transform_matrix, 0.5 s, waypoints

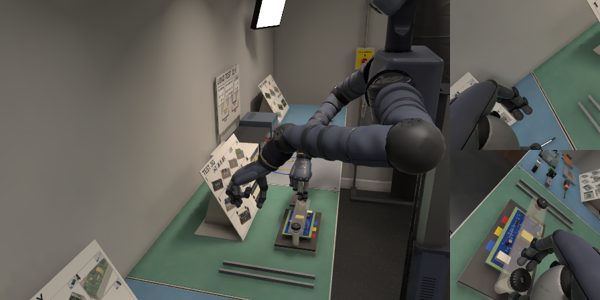R 314 -105 108, 1 -1 -100, 5 100 -1, 37, tips 15 21 125, 24 73 126, 6 73 126, -10 40 66, -21 39 59. L 409 359 312, 0 0 -100, -100 0 0, 40, tips 15 -19 124, 24 -74 125, 6 -75 125, -10 -40 66, -21 -39 60. Base. Camera 170 1248 822, 30 -88 -36, -95 -30 -5
right matrix: -0.999 0.050 0.007 0.314 0.050 0.999 -0.009 -0.105 -0.008 -0.008 -1.000 0.108; gripper: 0.037; thumb: 0.015 0.021 0.125; index: 0.024 0.073 0.126; middle: 0.006 0.073 0.126; ring: -0.010 0.040 0.066; little: -0.021 0.039 0.059
left matrix: -0.003 -1.000 0.002 0.409 -1.000 0.003 -0.001 0.359 0.001 -0.002 -1.000 0.312; gripper: 0.040; thumb: 0.015 -0.019 0.124; index: 0.024 -0.074 0.125; middle: 0.006 -0.075 0.125; ring: -0.010 -0.040 0.066; little: -0.021 -0.039 0.060
base: 0.000 0.000 0.000

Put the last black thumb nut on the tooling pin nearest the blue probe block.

right matrix: -0.605 -0.796 0.005 0.317 -0.796 0.605 -0.003 -0.106 0.000 -0.006 -1.000 0.108; thumb: 0.015 0.022 0.125
left matrix: -0.004 -1.000 0.002 0.409 -1.000 0.004 -0.001 0.359 0.001 -0.002 -1.000 0.312; index: 0.024 -0.075 0.125
